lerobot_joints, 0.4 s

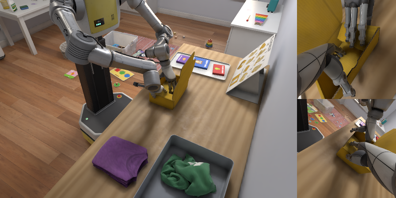R joints 79 41 -99 91 118 -42 -64, 593 -91 816, 4 -10 -99, -34 94 -11, 57, tips 25 85 119, 36 149 111, 6 166 110, -23 150 113. L joints 30 30 -55 112 21 -87 56, 537 85 788, -21 4 -98, -96 19 21, 104, tips 8 19 128, 25 -115 133, 6 -115 131, -12 -113 131. Torso joints 749. Base. Camera 1130 -756 1633, -48 55 -68, 75 66 0
{"right_j1.pos": 79.5, "right_j2.pos": 41.1, "right_j3.pos": -99.4, "right_j4.pos": 90.7, "right_j5.pos": 118.4, "right_j6.pos": -42.0, "right_j7.pos": -63.8, "right_grip.pos": 55, "right_thumb_x.pos": 25.5, "right_thumb_y.pos": 84.5, "right_thumb_z.pos": 118.8, "right_index_x.pos": 36.1, "right_index_y.pos": 149.0, "right_index_z.pos": 110.8, "right_middle_x.pos": 6.5, "right_middle_y.pos": 166.2, "right_middle_z.pos": 109.9, "right_ring_x.pos": -23.0, "right_ring_y.pos": 149.7, "right_ring_z.pos": 113.0, "left_j1.pos": 29.8, "left_j2.pos": 29.7, "left_j3.pos": -55.0, "left_j4.pos": 112.5, "left_j5.pos": 21.4, "left_j6.pos": -86.8, "left_j7.pos": 56.2, "left_grip.pos": 100, "left_thumb_x.pos": 7.7, "left_thumb_y.pos": 19.2, "left_thumb_z.pos": 127.8, "left_index_x.pos": 25.1, "left_index_y.pos": -115.3, "left_index_z.pos": 133.2, "left_middle_x.pos": 6.2, "left_middle_y.pos": -115.4, "left_middle_z.pos": 131.2, "left_ring_x.pos": -11.8, "left_ring_y.pos": -112.8, "left_ring_z.pos": 131.2, "t1.pos": 749.0, "forward.pos": 0.0, "left.pos": 0.0, "turn_left.pos": 0.0}

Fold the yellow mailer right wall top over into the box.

{"right_j1.pos": 83.1, "right_j2.pos": 38.4, "right_j3.pos": -104.4, "right_j4.pos": 91.6, "right_j5.pos": 113.2, "right_j6.pos": -40.4, "right_j7.pos": -56.2, "right_grip.pos": 41, "right_thumb_x.pos": 26.5, "right_thumb_y.pos": 90.5, "right_thumb_z.pos": 113.8, "right_index_x.pos": 35.5, "right_index_y.pos": 147.3, "right_index_z.pos": 112.5, "right_middle_x.pos": 6.5, "right_middle_y.pos": 167.6, "right_middle_z.pos": 108.4, "right_ring_x.pos": -24.0, "right_ring_y.pos": 154.0, "right_ring_z.pos": 107.7, "left_j1.pos": 30.4, "left_j2.pos": 29.2, "left_j3.pos": -54.8, "left_j4.pos": 110.3, "left_j5.pos": 24.6, "left_j6.pos": -87.6, "left_j7.pos": 55.4, "left_grip.pos": 100, "left_thumb_x.pos": 7.2, "left_thumb_y.pos": 18.5, "left_thumb_z.pos": 128.0, "left_index_x.pos": 24.5, "left_index_y.pos": -116.6, "left_index_z.pos": 132.7, "left_middle_x.pos": 6.5, "left_middle_y.pos": -118.1, "left_middle_z.pos": 132.6, "left_ring_x.pos": -11.4, "left_ring_y.pos": -113.4, "left_ring_z.pos": 131.0, "t1.pos": 747.8, "forward.pos": 0.0, "left.pos": 0.0, "turn_left.pos": 0.0}
